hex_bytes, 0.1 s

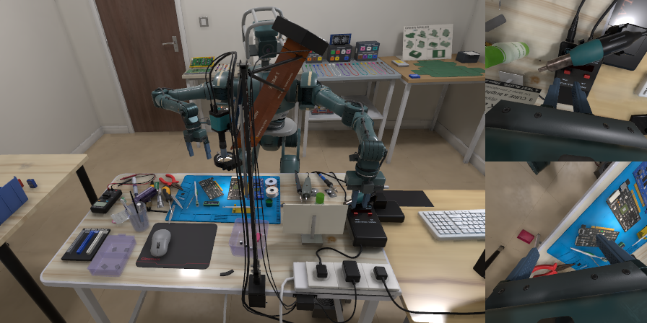R -238 665 1100, 10 98 -19, 78 -20 -60, 110. L 357 659 720, -1 100 0, 100 1 -9, 24. Base. Camera 771, -3 54 84, 100 6 0

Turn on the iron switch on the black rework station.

8008008008008008000007FE802899800800800C7F800800800
